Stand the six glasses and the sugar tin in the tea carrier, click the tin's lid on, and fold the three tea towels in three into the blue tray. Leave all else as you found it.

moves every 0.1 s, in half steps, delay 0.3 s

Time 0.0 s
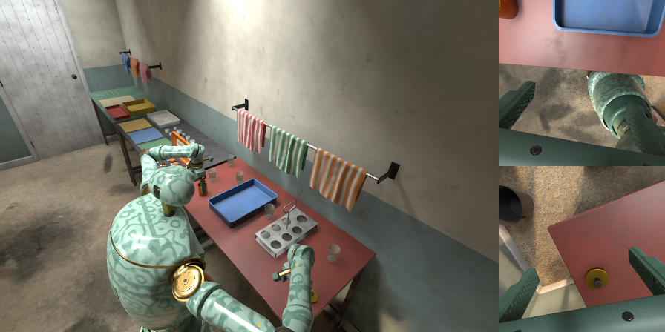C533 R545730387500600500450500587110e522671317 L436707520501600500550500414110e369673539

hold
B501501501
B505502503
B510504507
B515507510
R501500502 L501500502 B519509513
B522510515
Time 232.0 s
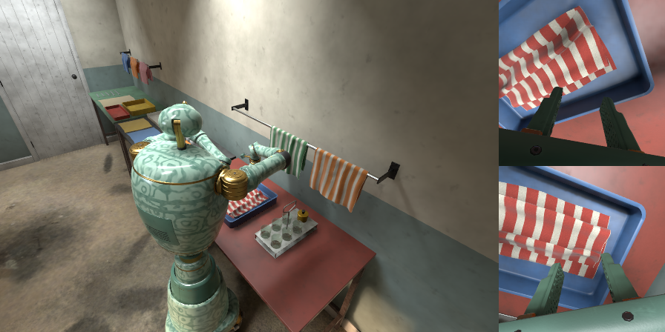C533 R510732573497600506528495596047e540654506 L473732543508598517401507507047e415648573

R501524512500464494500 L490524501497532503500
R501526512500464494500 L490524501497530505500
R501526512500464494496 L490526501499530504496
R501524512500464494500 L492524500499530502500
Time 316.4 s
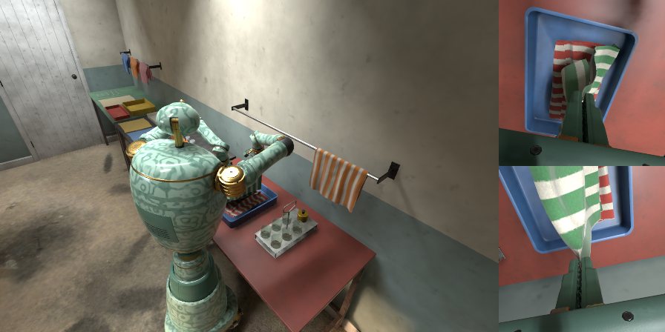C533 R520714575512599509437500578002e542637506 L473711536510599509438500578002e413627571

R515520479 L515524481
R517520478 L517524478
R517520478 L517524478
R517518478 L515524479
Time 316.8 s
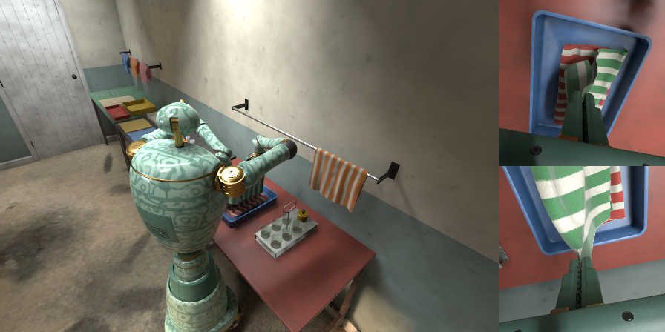C533 R524718570512599509437501578002e545639503 L476716532510599509437500578002e419631568

R515516479 L515522481
R511514482 L513520481
R508512485 L512516484
R507508490 L507512488
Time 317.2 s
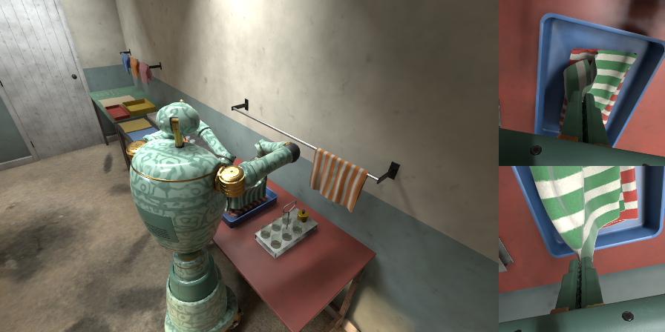C533 R527723566512599509437501578002e548641499 L480722528510599509437500578002e424635565

R504504493 L504508493
R501500498
hold
hold
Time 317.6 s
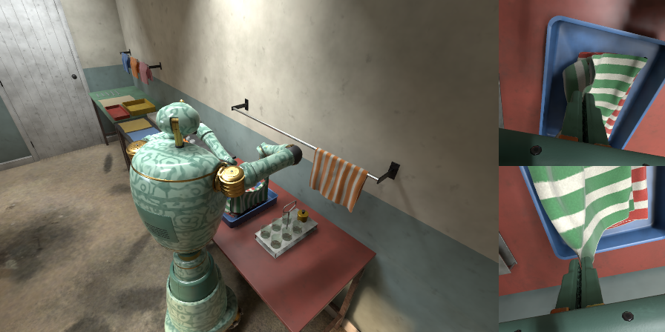C533 R530725563512599509437501578002e550642497 L482726525510599509437500578002e428638562

hold
hold
hold
hold
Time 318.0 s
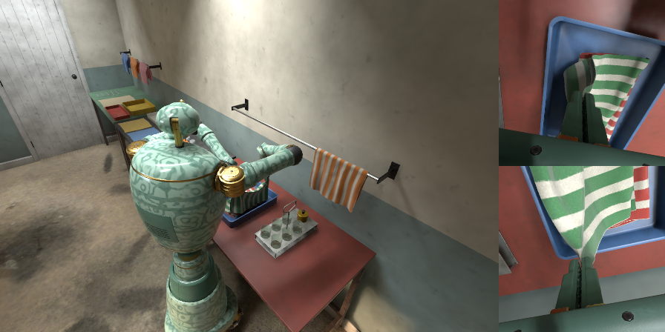C533 R530726563512599509437501578002e550642496 L482726524511599509437500578002e428638562

hold
hold
hold
R498496501 L498496501
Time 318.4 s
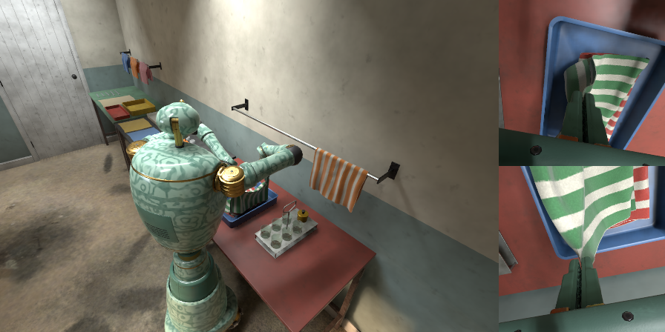C533 R530726563512599509437501578002e550642497 L482726524511599509437500578002e428638562

R495492504 L495492504
R492484509 L492484509
R489478514 L489478514
R488474516 L486472517
R485470519501500502500 L484468517
R483468522 L485466519
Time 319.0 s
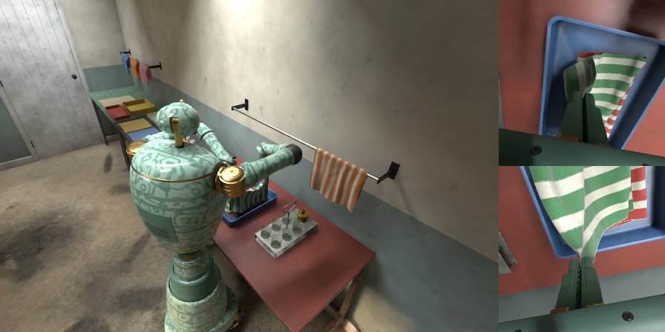C533 R529724564511599509437501578002e550641497 L482724525511599509437500578002e427637563

R485468521 L483466520
R485470519 L483466520
R485468519 L485466521
R485468521 L485468519500498500500
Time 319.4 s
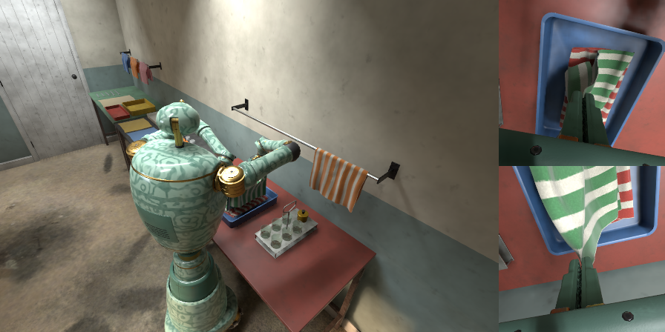C533 R526718568511599509437500578002e547639500 L479718529511599509438500578002e422632566

R485468521 L485468519
R485468519 L483466520
R485468519 L483466520
R485470519 L485466519
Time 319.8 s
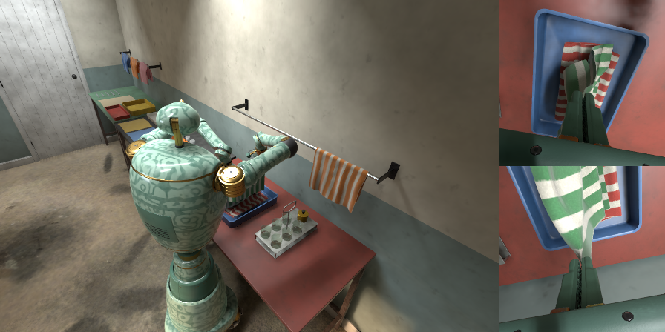C533 R523712572511599509437500578002e544636503 L475711533511599509437500578002e416627569

R483470520 L485466519
R485468519 L485466519
R485468521 L485468519
R487468519 L484466517
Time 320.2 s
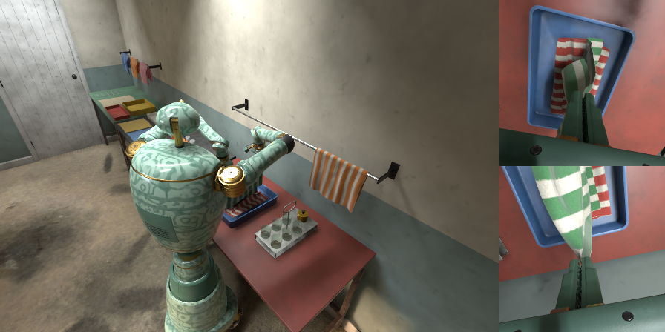C533 R520705576511599509437500578002e541633506 L472704538511599509437500578002e410623571

R486466517 L486464517
R489462514 L489462514
R491462511 L491462511
R491464511 L490464509
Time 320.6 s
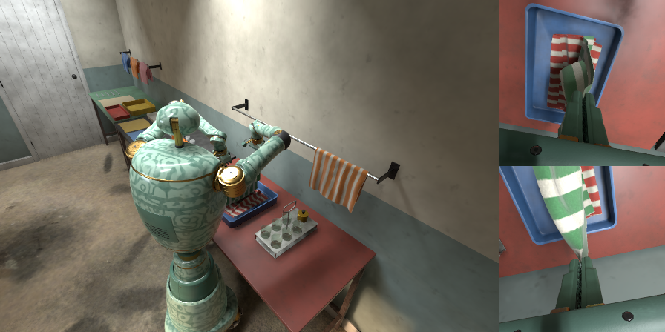C533 R517699581510599509437500578002e537630509 L469697542511599509437500578002e404619572

R489466512 L489466512
R486472517 L486474517
R483480520 L481482522
R478492525 L478492523
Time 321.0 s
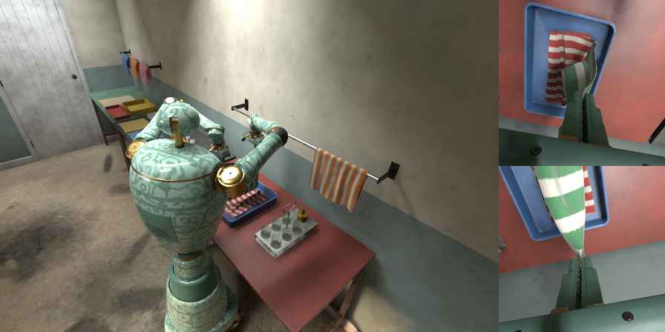C533 R515691583510599509437500578002e534626511 L467689545511599509437500578002e399614572

R478502525 L478502523
R483512520 L483512520
R489520512 L489520512
R498526501 L498526501
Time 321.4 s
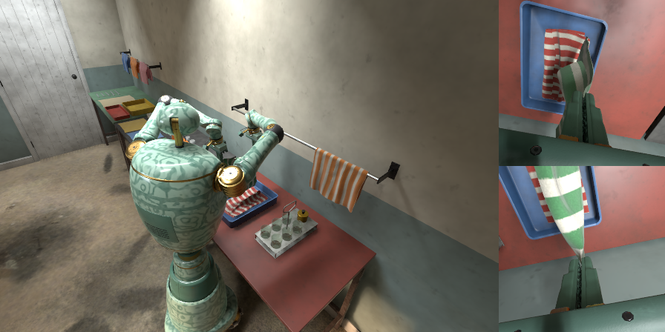C533 R511687588510599509437500578002e529625514 L463685549511599509437500578002e393613573

R506528492 L506530492
R514530483 L514530483
R517530478 L517528478
R518528476 L518528476
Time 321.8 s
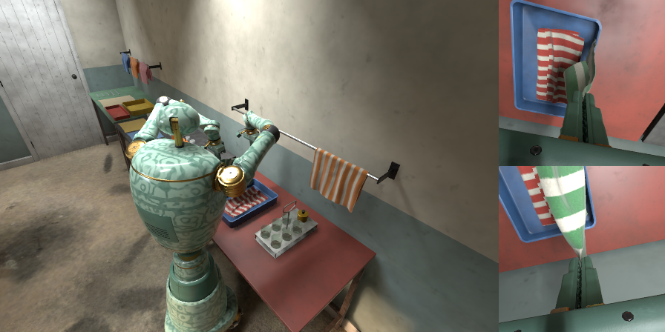C533 R509691591511599508437500578002e526628517 L461689552511599509437500578002e391615574

R517526474 L518528476
R517526474 L518528476
R518528476 L518526476
R518528476 L520528475
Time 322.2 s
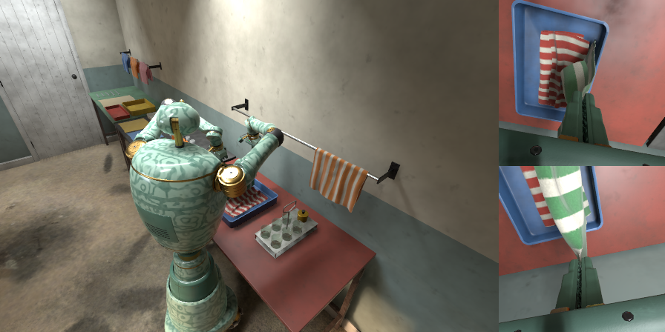C533 R512697587511599509437500578002e531630514 L464696548511599509437500578002e397618574

R518526476 L520528475
R518526476 L518528476
R517526474 L518526476
R517528474 L518526476
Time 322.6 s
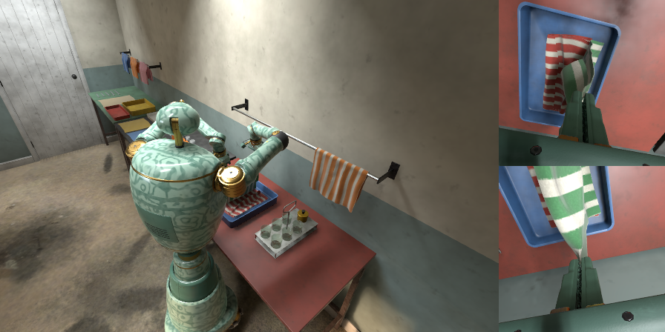C533 R516703582511599509437500578002e536632511 L468702543511599509437500578002e404622573

R518526476 L518526476
R517524478 L517524478
R513520481 L513520481e524510489
R509514487 L509514487e516502491
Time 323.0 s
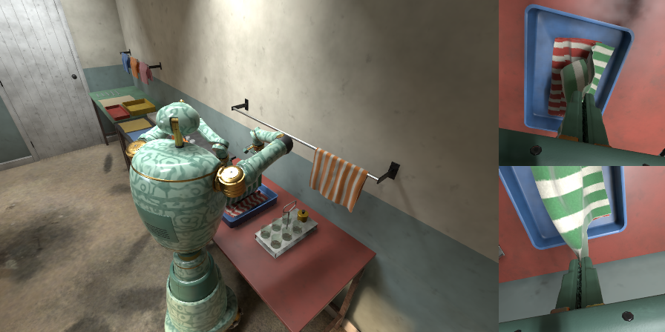C533 R520709577511599509437500578002e541635507 L472708538511599509437500578002e411626571

R506508492 L506508492e509502495
hold
L499502498
hold
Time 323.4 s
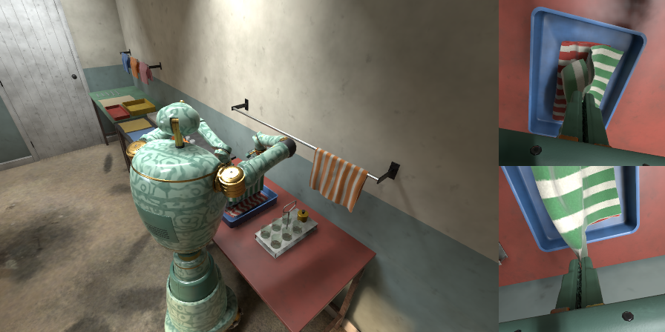C533 R523714573511599509437500578002e544637504 L475712534511599509437500578002e416628569

R499498498
hold
hold
hold
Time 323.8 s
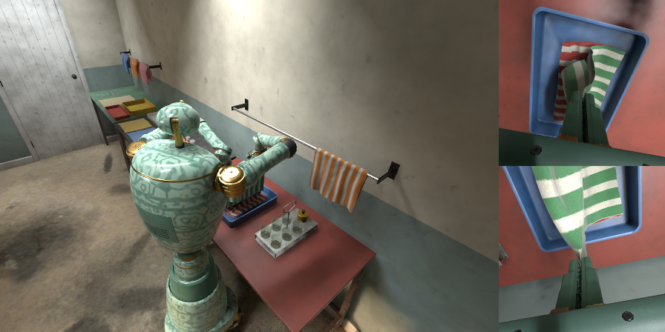C533 R523714573511599509437500578002e544637504 L476713534511599509437500578002e417629569

hold
hold
hold
hold
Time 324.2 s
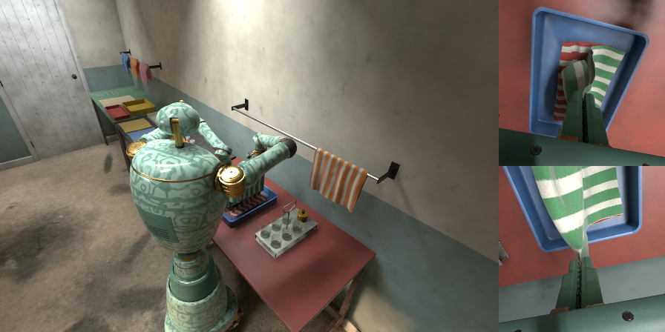C533 R523714572511599509437500578002e544637504 L476713534511599509437500578002e417629569

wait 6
R501502496 L501502496
R504508493 L504506493
R511514486 L509514487
R513518481 L514520483
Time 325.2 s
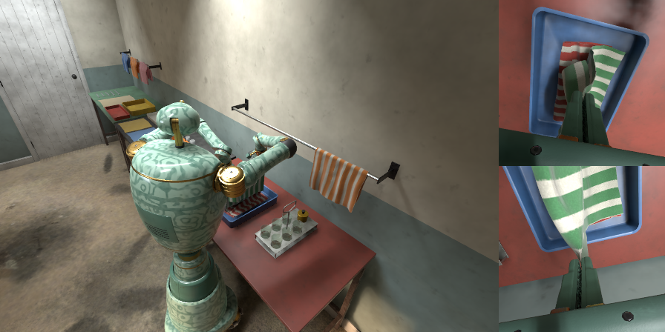C533 R523714572511599509437500578002e544637504 L476713534511599509437500578002e417629569

R517522478 L515522479
R517524478 L517524478
R517524478 L517524478
R515524479 L515524481
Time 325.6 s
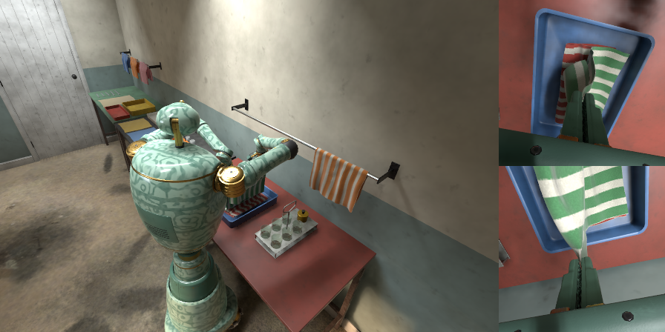C533 R525717570511599509437500578002e546638502 L477716532511599509437500578002e420631567

R512524484 L512524484
R505524490 L507524490
R498522501 L496520501
R489518512 L487514512
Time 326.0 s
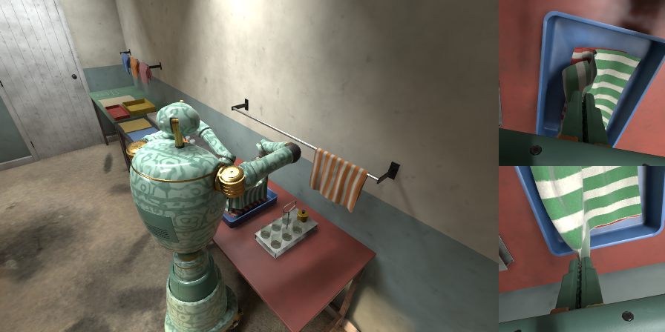C533 R529723566511599509437500578002e549641498 L481721527511599509437500578002e425635565

R481510520 L481510520
R478506525 L478508525
R478506525 L477506528
R478506525 L476506526
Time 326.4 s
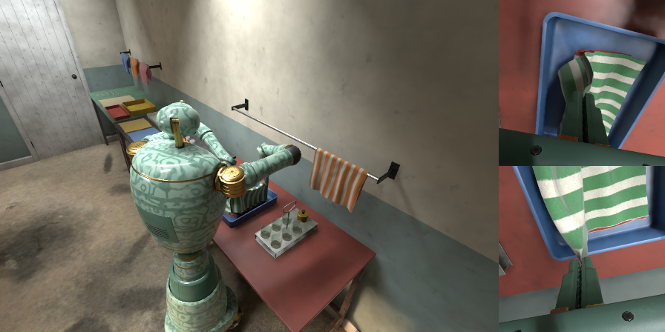C533 R529727566511599509437500578002e548644499 L481726527511599509437500578002e426638564

R478508525 L476510526
R480512525 L478512525
R480516523 L478516525
R481518522 L480518523
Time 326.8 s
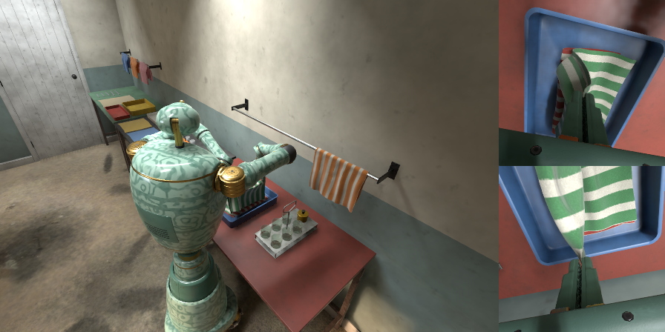C533 R524729571511599508437500578002e544646505 L476727533511599509437500578002e421638568

R481520522 L480520523
R481520522 L481520520
R483518520 L481520520
R484516517 L482518518
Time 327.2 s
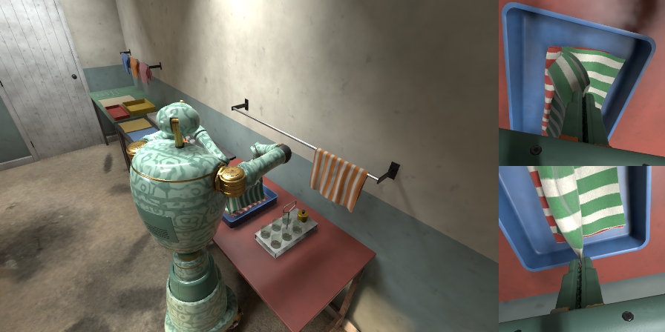C533 R520732576511599508437500578002e540649510 L472731539511599509437500578002e416640572

R487512514 L487514514
R490508509 L490508509
L495504506
hold
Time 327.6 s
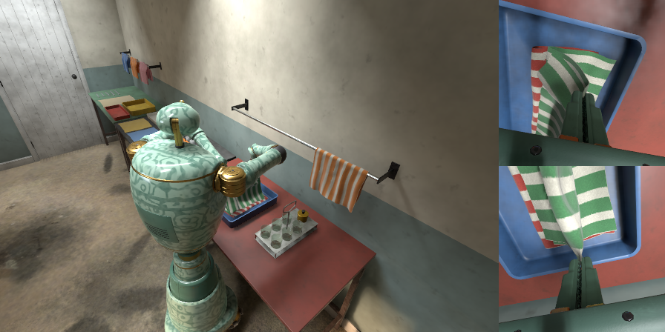C533 R517737581511599508437500578002e535652514 L468735543511599509437500578002e412642574

R500498500
L499498498
hold
hold
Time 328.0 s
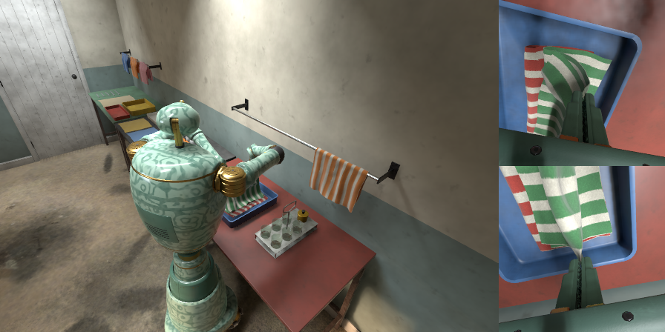C533 R515738582510599509437500578002e533653515 L467737545511599509437500578002e411643575

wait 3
R503496495 L503496495
R506490492 L507490490
R511484486 L512484484
R515480481 L515480481500502500500
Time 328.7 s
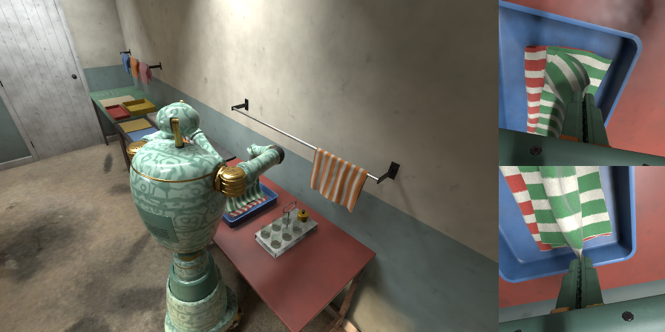C533 R515738582510599509437500578002e533653515 L467736544511599509437500578002e411643575

R517476478 L517476478
R517474478 L517476478
R517476478 L516476477
R519476478 L519476478
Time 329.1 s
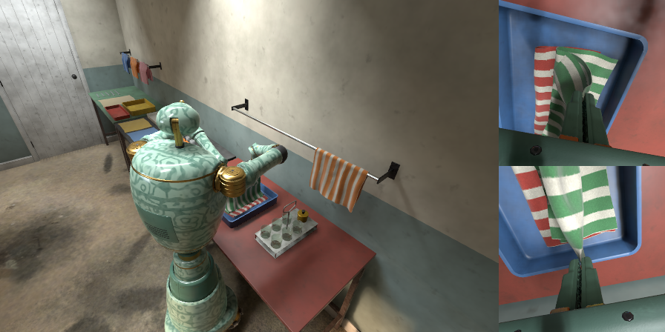C533 R518734579511599509437500578002e536651513 L470733541511599509438500578002e414641573

R518480476 L518480476
R518482476500498500500 L520484475
R520486475 L522486475
R522488475 L521488473
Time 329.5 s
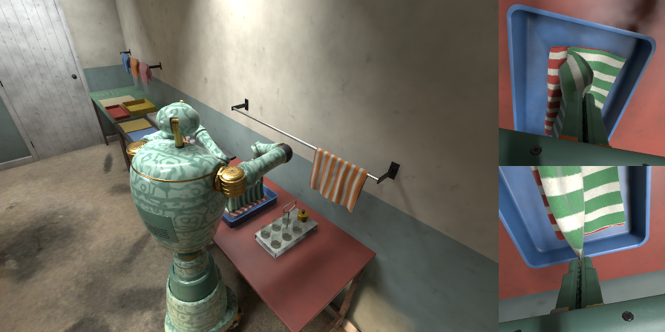C533 R522729575511599509437500578002e541647508 L473728536511599509438500578002e417639571

R521488473 L521490471
R519488473 L521490471
R519490473 L521492471
R521494473 L521496473
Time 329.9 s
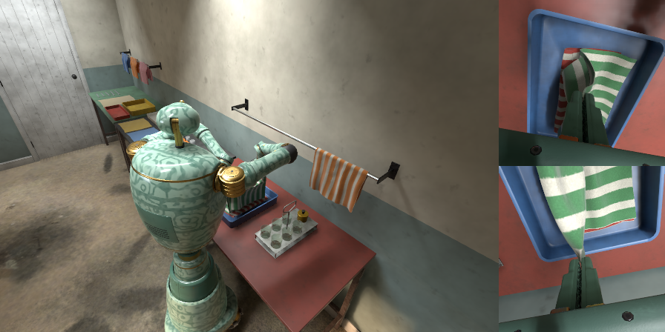C533 R526726569511599509437500577002e546644503 L478725531511599509438500578002e422638568

R521500473 L523500472
R518506476 L521504473
R510510485 L514510483
R502516493 L503514495
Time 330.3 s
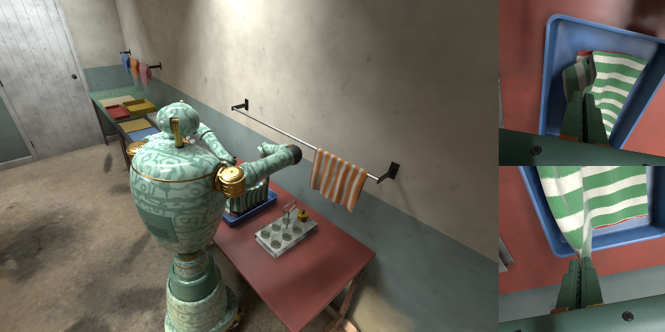C533 R531725564511599509436500577002e550642497 L482724525511599509438500578002e427638564

R493522506 L493518506
R488524516 L487520514
R483522520 L483518520
R483520520 L481516522e487502512
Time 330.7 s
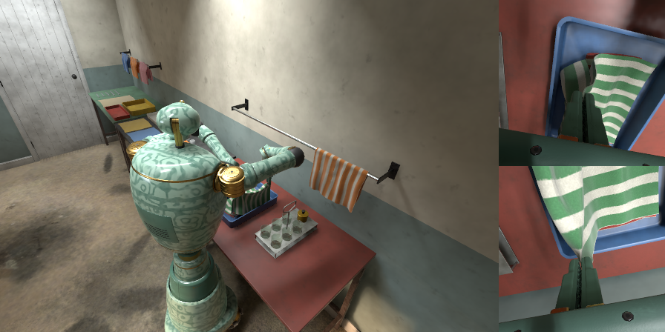C533 R533728561511599509437500577002e552643494 L485727522511599509438500578002e430640561

R481512522 L480510523e482498516
R478506523 L478506525e480494516
R478504525 L476504526e475494520
R479504527 L475502528
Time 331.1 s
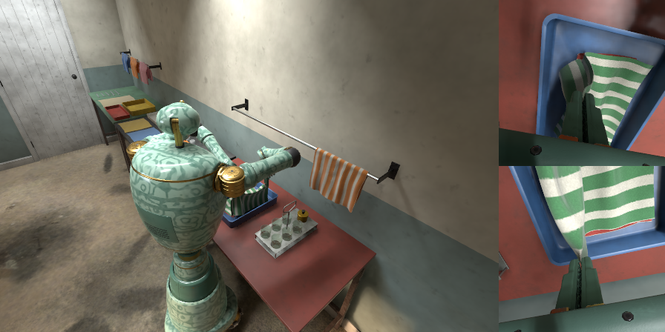C533 R530733565511599509437500577002e549646499 L482731526511599509438500578002e428642563

R479502527 L474502526
R478502525 L477504528
R478506525 L478506525
R478510523 L478510525
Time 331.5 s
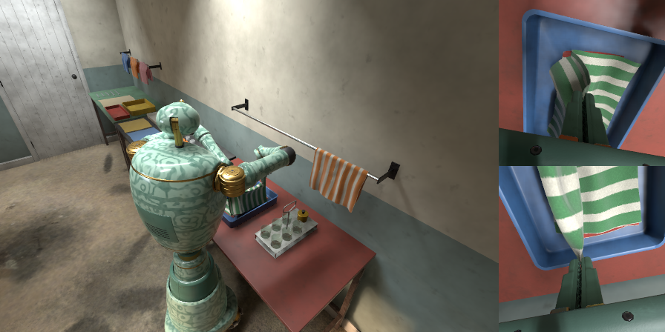C533 R525734571511599509437500577002e545648504 L477732532511599509438500578002e423641567

R480514523 L478516523
R483516522 L480518523
R483518522 L481520522
R483518520 L483518520
